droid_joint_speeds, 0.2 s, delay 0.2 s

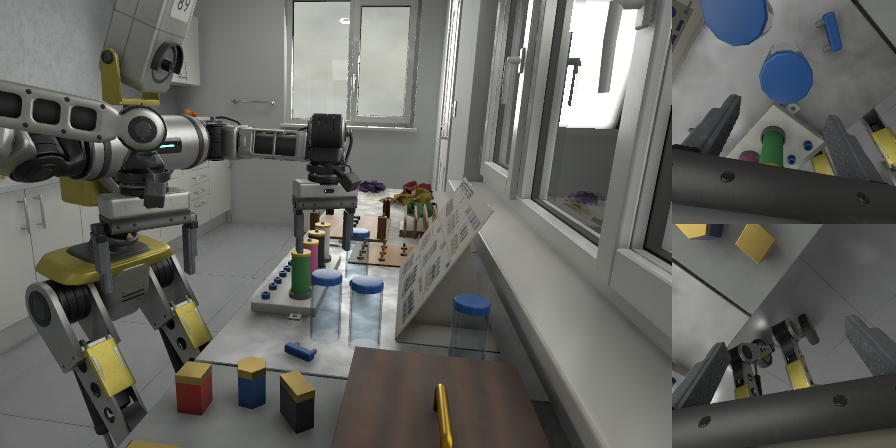R joints 129 58 -125 123 -74 79 -106, 361 -240 181, 0 0 -100, -30 -95 0, 110. L joints 88 17 -79 80 87 -101 20, 485 46 177, -1 0 -100, -68 -73 1, 80. Torso joints 325. Base. Camera 895 -660 420, -46 85 -24, 87 49 3

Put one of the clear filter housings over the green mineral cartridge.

[0.00, 0.00, 0.00, 0.00, 0.00, 0.00, 0.00, 0.00, 0.00, -0.02, -0.02, -0.02, -0.04, 0.01, 0.03, 0.28, 0.000, 0.000, 0.000, 0.00]
